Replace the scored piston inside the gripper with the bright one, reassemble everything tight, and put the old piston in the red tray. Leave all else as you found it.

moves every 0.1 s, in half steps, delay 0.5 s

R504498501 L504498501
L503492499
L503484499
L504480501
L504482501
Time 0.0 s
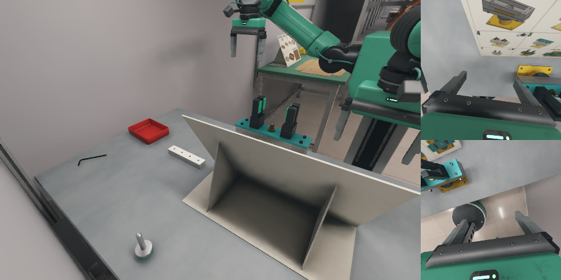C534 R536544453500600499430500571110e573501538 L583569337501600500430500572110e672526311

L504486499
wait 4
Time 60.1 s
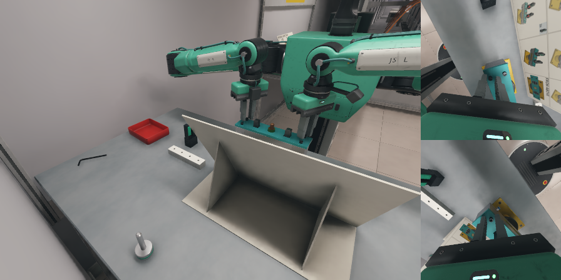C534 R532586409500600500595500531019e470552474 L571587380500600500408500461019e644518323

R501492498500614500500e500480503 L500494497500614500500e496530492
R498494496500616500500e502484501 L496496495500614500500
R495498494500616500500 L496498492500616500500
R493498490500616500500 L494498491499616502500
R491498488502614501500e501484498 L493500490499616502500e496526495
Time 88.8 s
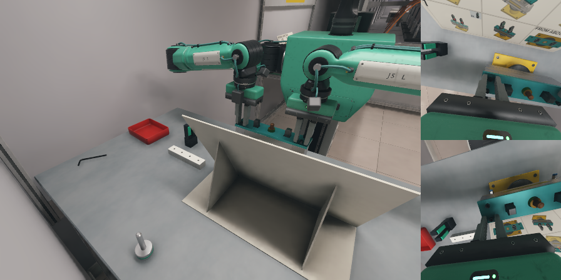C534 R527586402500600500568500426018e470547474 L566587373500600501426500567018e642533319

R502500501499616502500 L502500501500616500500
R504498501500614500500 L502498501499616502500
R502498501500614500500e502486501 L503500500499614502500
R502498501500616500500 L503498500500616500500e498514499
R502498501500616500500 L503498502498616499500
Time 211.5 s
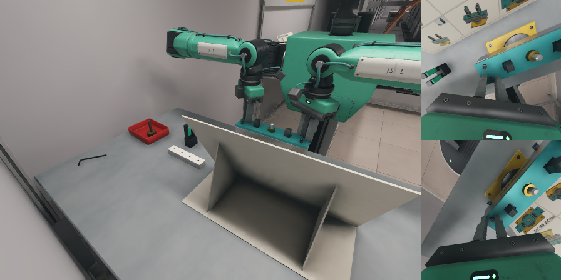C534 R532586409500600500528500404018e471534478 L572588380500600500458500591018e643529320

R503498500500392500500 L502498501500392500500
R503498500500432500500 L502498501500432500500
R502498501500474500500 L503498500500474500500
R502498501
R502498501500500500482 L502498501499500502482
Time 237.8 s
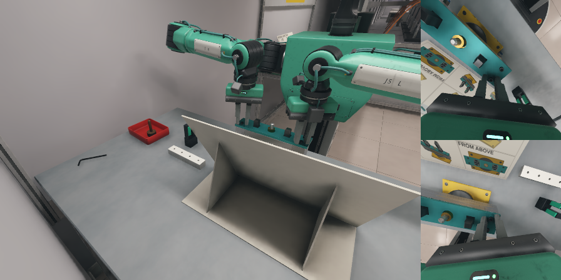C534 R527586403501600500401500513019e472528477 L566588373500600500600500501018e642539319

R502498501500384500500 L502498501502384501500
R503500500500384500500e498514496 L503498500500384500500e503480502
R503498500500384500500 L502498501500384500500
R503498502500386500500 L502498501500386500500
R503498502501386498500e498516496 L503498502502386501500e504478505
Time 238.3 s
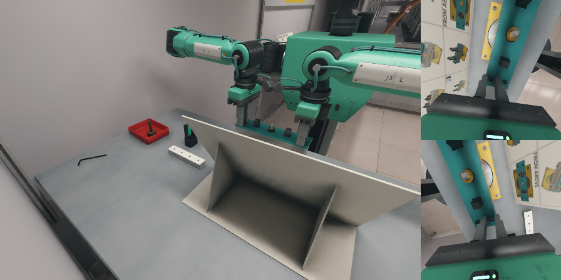C534 R527586402500600500439500421019e472532476 L566588373500600500549500587018e642535319

R502498501501386498500 L502498501502386501500
R502498501498384499500e500512497 L503498500500384500500
R503498500498384499500 L502498501500384500500
R502498501500386500500 L502498501500386500500
R502498501500386500500e499514494 L502498501502386501500e504476508
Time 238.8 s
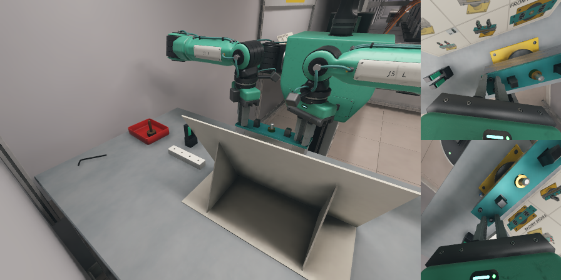C534 R527586403500600500538500407019e471536475 L566588373500600500449500586018e643530320

R502498501500392500500 L503498500502392501500
R503498500500432500500 L503496502500432500500
R503498500500474500500 L503498502500474500500
hold
R503500502500500500481 L503500500500500500482
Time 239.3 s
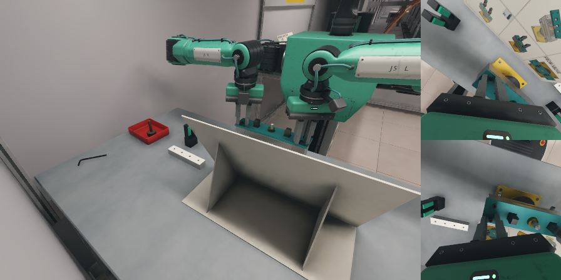C534 R527586403500600500599500486019e470540475 L566588373500600500400500499018e643523322

hold
R503498502
hold
hold
hold
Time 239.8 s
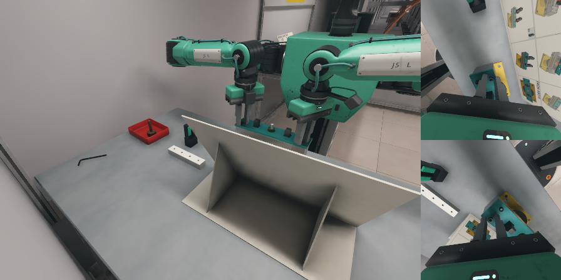C534 R527586402500600500596500527018e470541474 L566588373500600500409500459018e644520323

R503498502500546500500 L502498501499546502500
R503498502500594500500e502488501 L502498501499594502500e498522493
R503498502500614500500 L502498501500614500500
R503498502500616500500e503486500 L502498501500614500500
R503498502500616500500 L502498501500614500500
R503498502499616502500e503484500 L502498501500614500500e498524493
R503498502502616501500 L502498501500614500500
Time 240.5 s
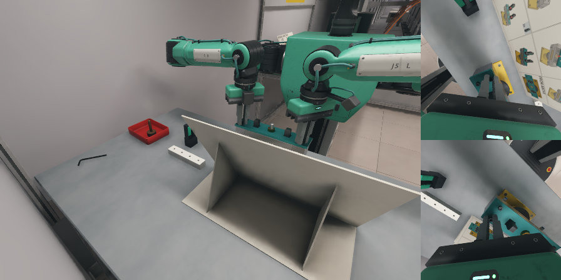C534 R527586402500600500600500506009e470541474 L566588373500600500402500480009e644521322

R503498502502614501500 L502498501500616500500
R503498502502614501500e503486500 L502498501500616500500e496522495
R503500502500616500500 L502498501499616502500
R503500502500616500500e503482502 L502498501499614502500
R503500502502614501500 L502498501500614500500
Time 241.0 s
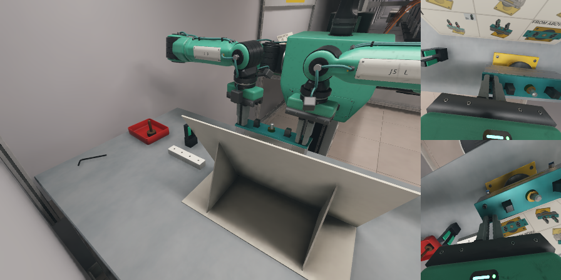C534 R527586402500600499555499416009e471537475 L566588373500600500433500575009e643527321

R503500502502614501500 L502498501500616500500e497518498
R503500502500616500500 L502498501500616500500
R503500502500616500500e503488500 L503500502499614502500
R503500502500614500500 L503500502499614502500
R503500502502614501500e505482496 L503500502500616500500
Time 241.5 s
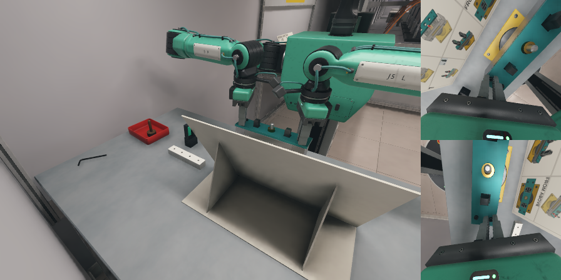C534 R527586402500600500455500411009e471533476 L566588373500600500531500595009e643533319

R505500504502614501500 L503500502500614500500
R505500504502616501500 L503500502500614500500e494514501
R505500504500614500500 L503500502500614500500
R505500504499614502500e504482501 L503500502500616500500
R505500504500616500500 L503500502500616500500
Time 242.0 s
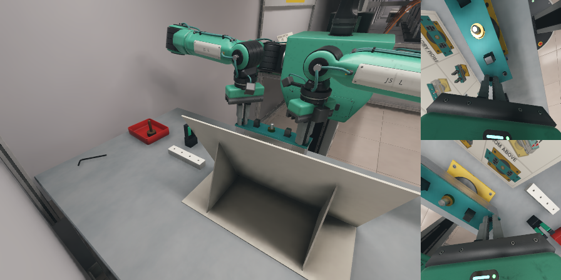C534 R527586402500600500400500494009e472529476 L566588373500600500598500520009e642538319

R505500504500614500500e506482499 L503500502500614500500e497514500
R505500504500614500500 L503500502500616500500
R503500502502614501500 L503500502500616500500
R503500502500608500500e507482498 L503500502500608500500
R503500502500570500500 L504500501500568500500
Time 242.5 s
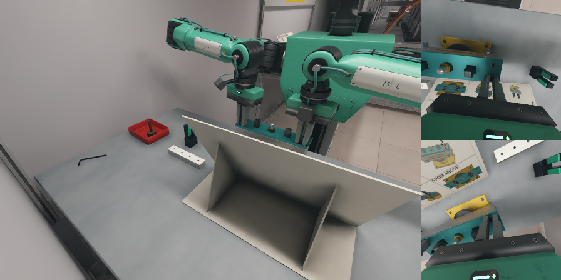C534 R527586402500600499445500584009e473525477 L566588373500600500566500425009e641542318

L504500501500526500500
hold
hold
R503500502500500500510 L504500501500500500510
R503500502500500500509 L504500501500500500509
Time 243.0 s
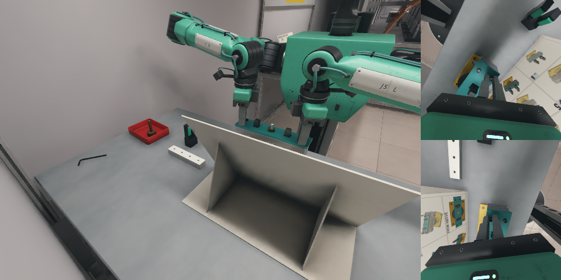C534 R527586402500600500540500592009e475520477 L566588373500600500474500404009e640546318

hold
R502498501 L502498501500498500500
R502498501500492500500 L502498501500490500500
R502498501500452500500 L502498501500452500500e503490500
R502498501500410500500 L502498501500412500500
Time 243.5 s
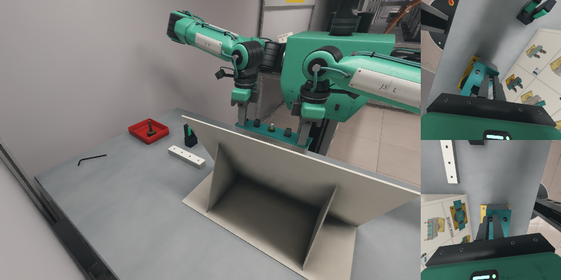C534 R527587402500600500545500589018e475519478 L566588373500600500468500405018e640547318

R502498501500390500500e496516495 L502498501500390500500
R503498500500386500500 L502498501500386500500
R504498501501384498500 L503498500500384500500
R502498501501386498500 L503498500500386500500e506486499
R502498501500384500500 L502498501500384500500
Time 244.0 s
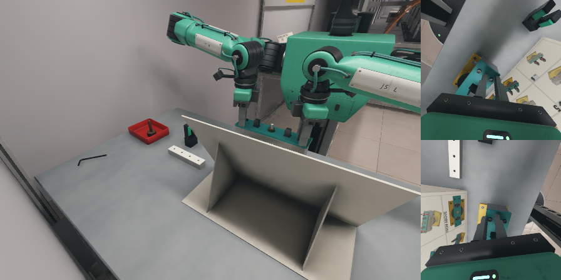C534 R527587402500600500523500597018e475520478 L566588373500600500491500400018e640546318

R502498501500384500500e496514495 L502498501500384500500
R503498502500386500500 L503498502500386500500
R503498500500386500500 L503498502500386500500e500482503
R503500500500384500500 L502498501500384500500
R502498501500386500500e498518493 L500498500500384500500
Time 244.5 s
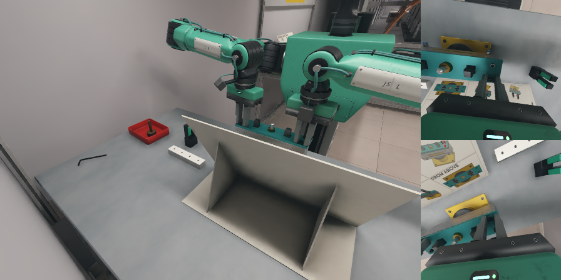C534 R527586402501600500428501569018e473525477 L566588373500600500581500442018e641542318

R502498501500384500500 L502498501500384500500
R502498501500384500500e498512496 L503498502500384500500e503480502
R502498501500384500500 L503498502500386500500
R502498501500386500500 L503498500500386500500
R504498501500386500500e498516496 L502500501500386500500e504482501
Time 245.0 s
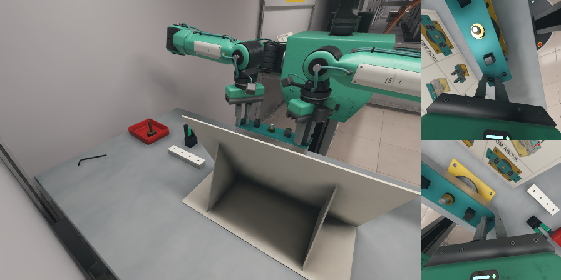C534 R527587402500600500404500472018e472530476 L566588373500600500591500541018e642538319

R503498500500386500500 L500498500502386501500
R502498501500384500500 L502496501500384500500
R502498501500386500500e498514496 L504498501500386500500e501480506
R503500502500386500500 L502498501500386500500
R504498501500384500500e498512496 L502498501502384501500
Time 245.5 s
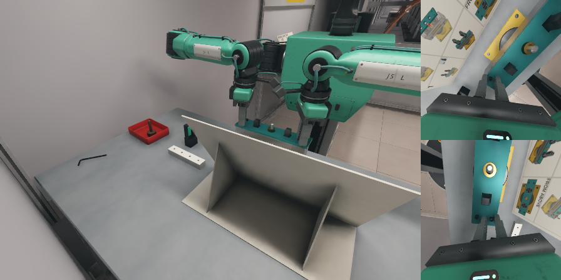C534 R527586402500600500476500403018e471534476 L566588373500600500510500600018e642533319

R503498500501386498500 L502498501502386501500
R502498501501386498500 L504498501500386500500e502474507
R502498501500384500500 L502498501500384500500
R502498501498392499500e501512496 L502498501499392502500
R503498500498432499500 L502498501500432500500
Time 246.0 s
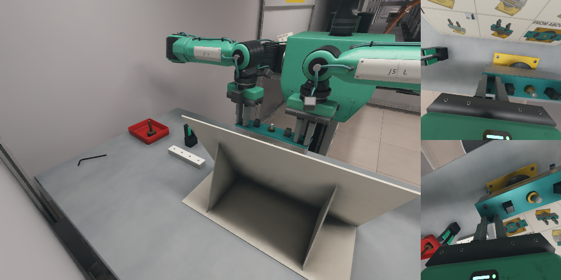C534 R527586403500600500572500431018e471538475 L566588373500600500419500558018e643527321

R502498501500474500500 L502498501500474500500
hold
R502498501500500500482 L504498501500500500482
L504498501
hold
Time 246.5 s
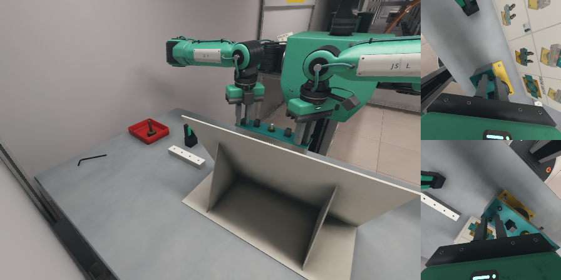C534 R527586402500600500597500523018e470541474 L566588373500600500407500463018e644521322

R504498501
hold
hold
R504498501500546500500 L502500501500546500500
R504498501500594500500e502488501 L502498501500594500500e498520493
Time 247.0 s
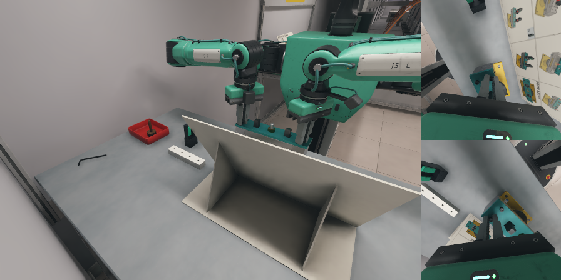C534 R527586402500600500596500528009e470541475 L566588373500600500409500459008e644520323

R504498501500614500500 L502498501502614501500
R504500501499616502500 L502498501500616500500
R503500502502616501500e503486500 L502498501499614502500e498526493
R503500502502618501500 L502498501499616502500
R503500502500616500500 L502498501500614500500
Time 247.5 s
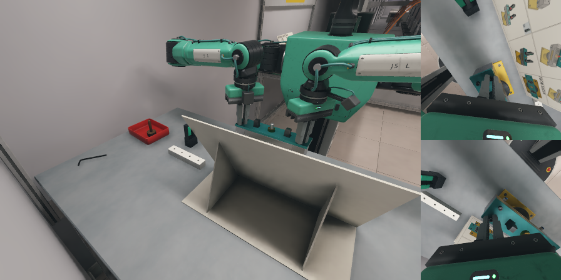C534 R527586402500600500600500506009e470541474 L566588373501600500402501480008e644521322

R503500502500616500500e503486500 L502498501500616500500e496522495
R503500502502616501500 L502498501500616500500
R503500502502616501500 L502498501500614500500
R503500502502616501500e503484500 L502498501500616500500
R503500502500614500500 L502496501500614500500e497518498
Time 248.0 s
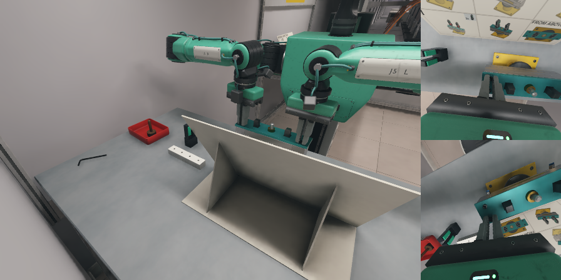C534 R527586402500600500555500417009e471537475 L566588373500600500434500575008e643527321

R502500504500616500500 L502496501499616502500
R502500504502616501500 L502496501499616502500
R502500504502614501500 L503496502500614500500e496516499
R502500504502616501500e504484498 L503496502500614500500
R504500505500616500500 L503496502500616500500
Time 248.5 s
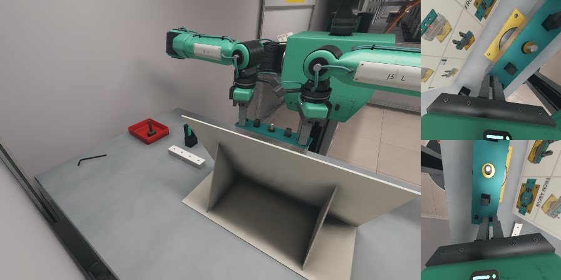C534 R527586402500600500455500411009e471533476 L566588373500600500532499595008e643533319

R504500505502614501500 L503496502500616500500
R504500505502614501500e506482499 L503496502499614502500
R504500505502616501500 L503496502499616502500e497510500
R505500504502616501500 L503496502500616500500
R505500504502616501500 L503496502498618499500
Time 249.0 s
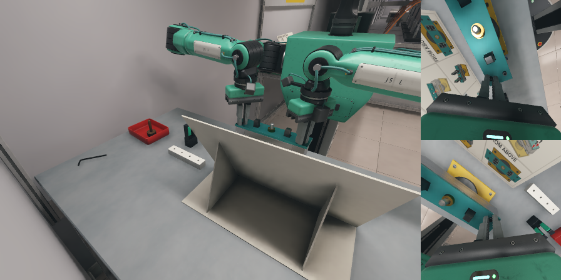C534 R527586402500600500400500495009e472529476 L566588373500600501598500520008e642538319

R505500504500614500500e506484499 L503496502500616500500
R505500504500614500500 L503496502500616500500
R505500504500614500500 L502496501500616500500e498514499
R505500504500608500500 L502496501500608500500
R505500504500570500500 L502496501502570501500
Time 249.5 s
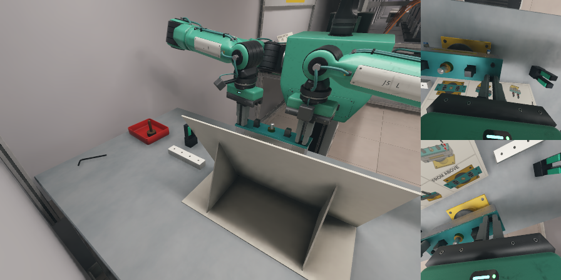C534 R527586402500600500445500584009e473525477 L566587373500600500567500426009e641542318

R505500504500526500500
L503496502500506500500
hold
hold
R505500504502498501510 L503496502500500500510
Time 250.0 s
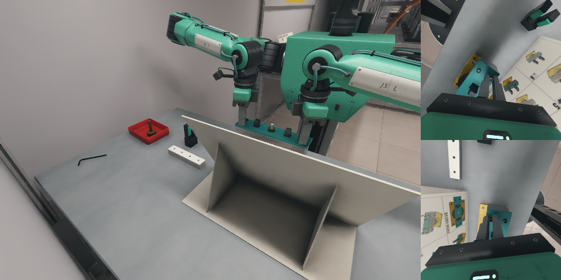C534 R527586402500600500540500592009e475520478 L566587373500600500474500403009e640546318

R505500504502498501509
hold
hold
R500498500500492500500 L500498500
R500498500500454500500e498504499 L502490501
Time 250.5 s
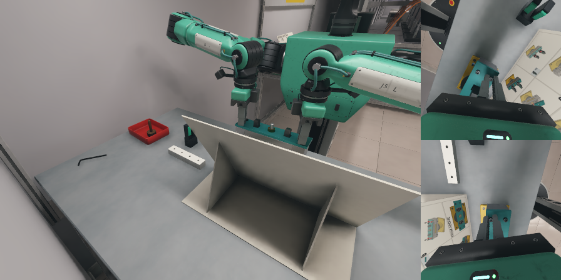C534 R527586402500600500545500590009e475520478 L566587373500600500469500405008e640547318

R503498500498412499500 L504478501499496502500
R504498501500390497500 L509476494499480502500
R503498502501386498500e494520495 L517482488500460500500
R502498501500384500500 L526488479502436501500
R503498500500384500500 L535494471502420501500e547488491
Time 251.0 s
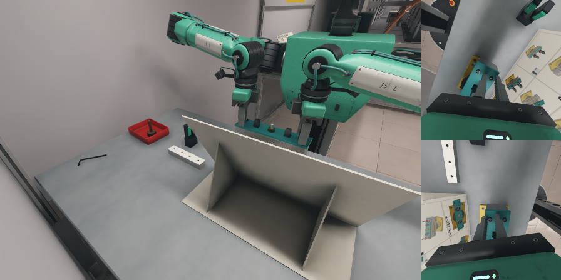C534 R527587403500600500539500592018e475520477 L566587373501600500469500405018e640546318

R503498500500384500500 L539498465500412500500e556488490
R503498500500386500500 L542502464500412500540e560492490
R502498501500386500500 L541504466500412500540
R502498501500384500500e498512496 L542506464500410500540
R502498501500384500500 L542508464500412500540
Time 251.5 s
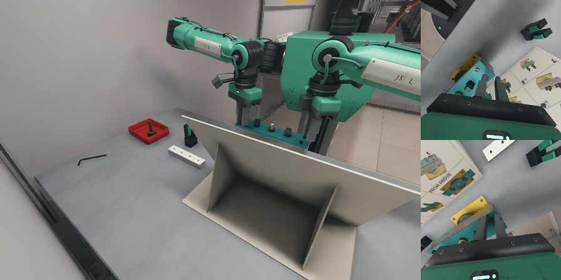C534 R527587403500600500444500583018e473524477 L570582370500600500504500400018e644543317

R503498502500386500500 L542508464500412500540
R502498501500386500500 L541510466500412500539
R502498501500386500500e498514493 L541510466500412500500e555498504
R502498501500384500500 L541512466500410500500e555496504
R502498501500384500500 L541512466500410500500
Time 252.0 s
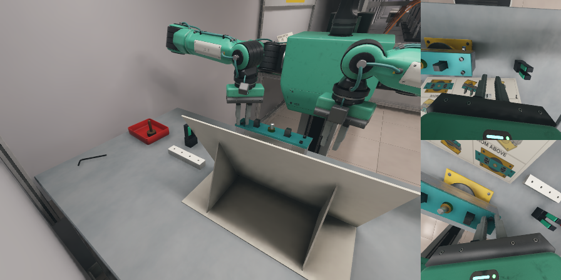C534 R527586402500600500400500493018e472529477 L580584360499600500575500434022e659541315

R502500501500384500500 L540516468500412500500
R502500501500384500500e498512496 L538518466501414498500
R502498501500386500500 L536518469501420498500
R502496501500386500500 L533518473500430500500
R500498503500384500500e498516496 L526518479500450500500
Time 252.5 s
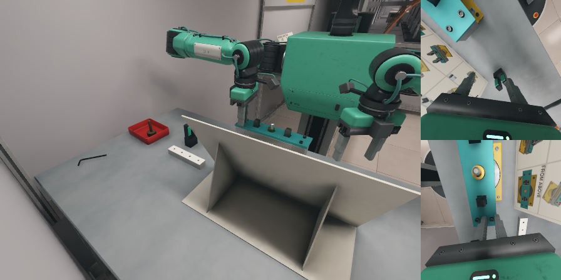C534 R527586402500600500457500410018e471533476 L591587350499600500600501509072e675542315

R500500503500384500500 L518516486500468500500
R500500503500384500500 L509510494498482499500
R502500501501384498500e498514496 L503506500
R500498503501386498500 L499502502500500500500
R500498503500392500482 L502500501
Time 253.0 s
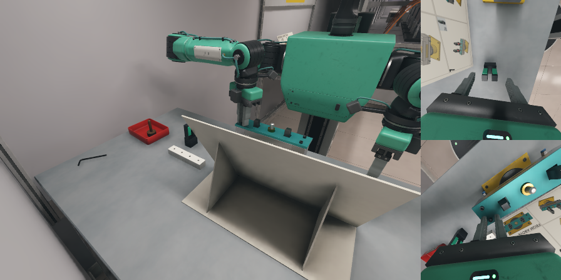C534 R528586402500600500556500417018e471537475 L600592342500600500570500572072e688544317

R502498501498432499500
R502498501500474500500
hold
hold
hold
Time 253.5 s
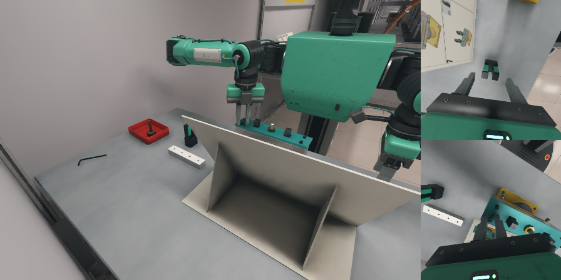C534 R527586402500600501600500507018e470540474 L601594341500600500561500579072e691546317

R504498501498548499500e502490501 L500510503
R504498501498594499500 L500524503
R504498501500614500500 L502538501e498512499
R504498501500616500500 L502546501e498516499
R503496502500618500500 L502548501e498518499
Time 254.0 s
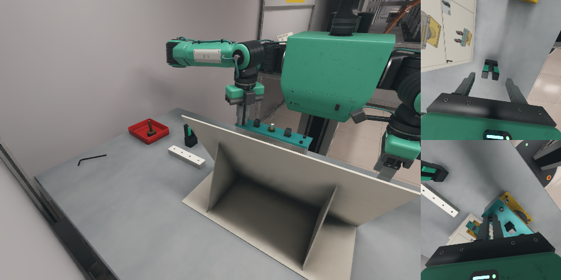C534 R527586402499600500596500528009e470542474 L602594341500600500562500579072e692546317

R503496502499618502500 L502542501
R503496502499618502500e504486498 L502528501
R503496502500616500500 L502516501
R503496502500616500500e504482498 L503508502
R503496502500616500500 L502504501500500500460
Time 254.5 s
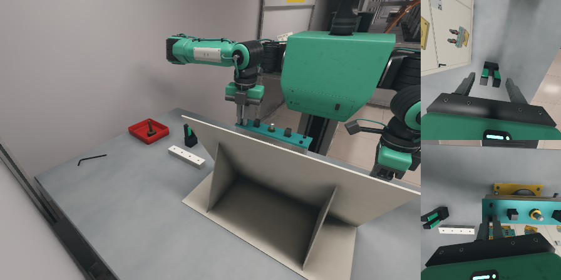C534 R527586402500600500585500447009e471539475 L601603341500600500562500579072e692548317

R503496502500616500500e503480502 L502500501500500500460
R503496502500616500500 L500500503499500502460
R502494504500614500500 L500498503499500502460
R502494504500614500500e504482501 L500498503500500500490
R502494504502616501500 L500498503500500500490
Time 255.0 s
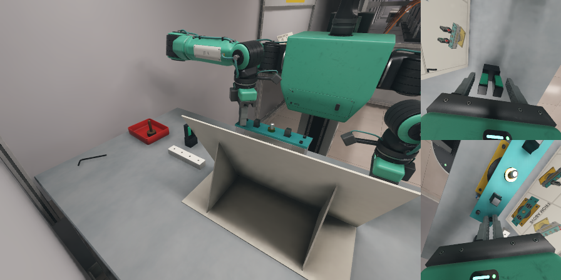C534 R527586402500600500495500400009e471535475 L602609341500600500562500579072e692551317

R502494504502616501500 L502498501500500500490
R504494505500614500500
R504494505499614502500e504480501
R504494505500614500500
R504494505500616500500e507476500
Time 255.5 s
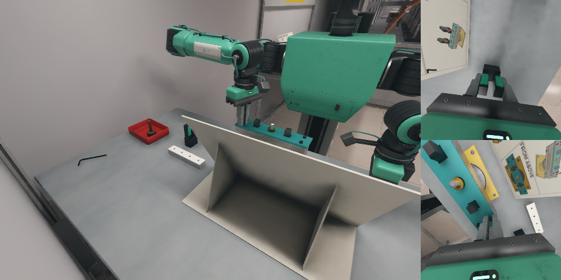C534 R527586402500600500411500454009e472531476 L601609341500600500562500579044e692551317

R505492504500616500500 L502498504
R503492502500616500500
R502492501500616500500e506482499
R500494503500616500500e507478500
R500494503499616502500
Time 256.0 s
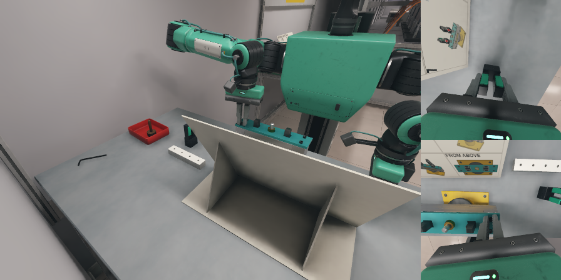C534 R527586402500600500416500554009e473527477 L601609340500600500562499579044e692551317

R500494503500608503500
R499494504502570501500
R499494504500528500500
hold
hold
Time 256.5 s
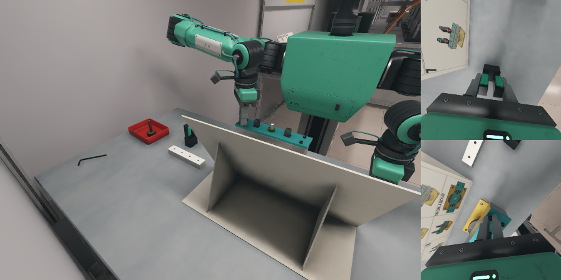C534 R528586402501600500504500600008e474522477 L601609341500600500562500579044e692551317

hold
hold
hold
L500498503
hold
hold
R501494506502500501511
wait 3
R500496500 L500494503
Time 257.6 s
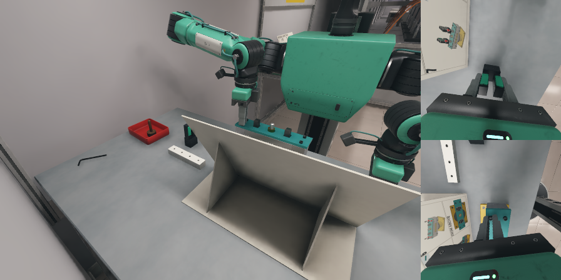C534 R527586402500600499544500590009e475520478 L601609341500600500562499579044e691551317

R500484500e503492500 L500486503
R496478505500488500500e502490507 L498474506
R487478510500468500500e498500516 L494460511
R473484515500444500500e492512527 L487446520
R460492520500424500500 L477434530
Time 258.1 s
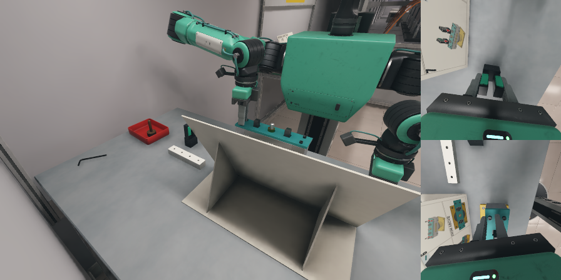C534 R528585403500600500545500589020e475519478 L601609341500600500562500579044e691551317

R452498524501412498500 L471424538
R448502526501406498500 L468418546
R448504526500406500540e490530546 L465416549e441454495
R447506527500406500540e492528547 L464416551e437448500
R447506527500406500540e494528544 L463416552e438448503
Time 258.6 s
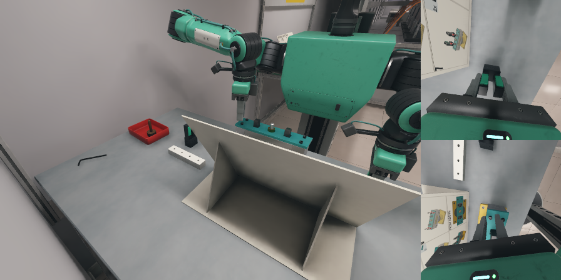C534 R525581404500600500524500597020e475519481 L600602343500600500562500579044e689548317

R449508527501406498525e496530542 L466422552e438452505
R449508524500406500500e498528539 L470430545e447458507
R448510526500406500500e499526537 L476442535e457466507
R449510527500406500500e499524537 L483458525e470476507
R451512525500406500500e502522534 L489474517
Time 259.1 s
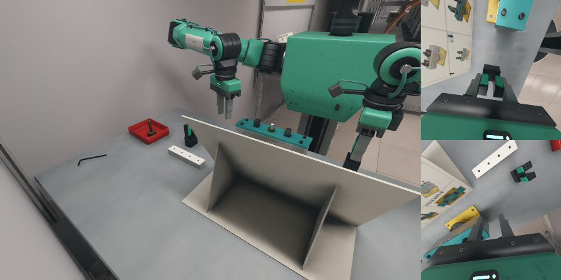C534 R511582410500600500444500583047e472527494 L591582354500600500562500579044e675537316

R451514525500406500500e503522530 L496486509
R450516522502408501500e501520531 L500492503
R452518524500412500500e503518525
R457518523500420500500
R465516519500436500500
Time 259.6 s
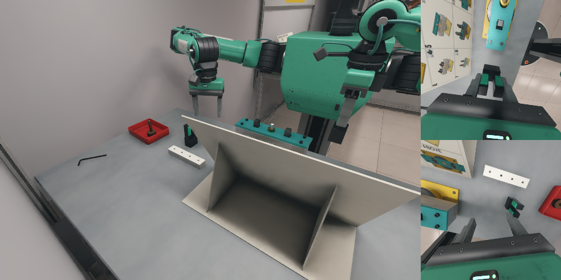C534 R497585416501600500401501513072e471534505 L584566364501600500561500579044e663526318

R475516513500454500500
R484514508499474502500
R495508504500490503500
R500504503
R503500500500500500500
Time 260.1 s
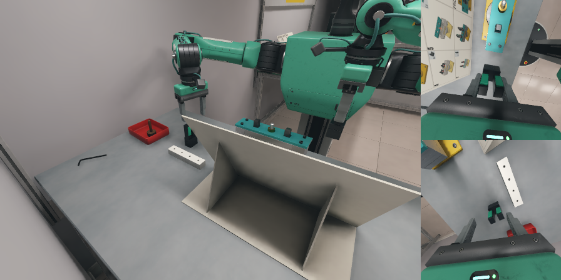C534 R483590422501600500422501437072e472540514 L583564365501600500561500579044e661525318

hold
hold
hold
hold
hold
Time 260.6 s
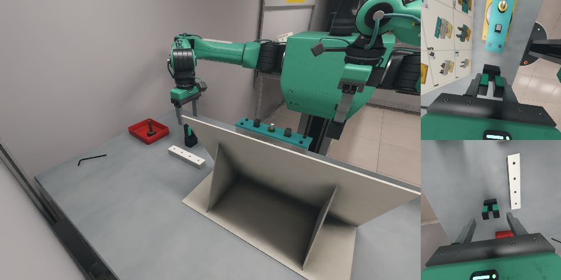C534 R479593424500600500438500421072e472542516 L583564365501600500562500579044e661525318

L504498501
L506498499
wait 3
R503510502
R503524502
R502538501
R502546501
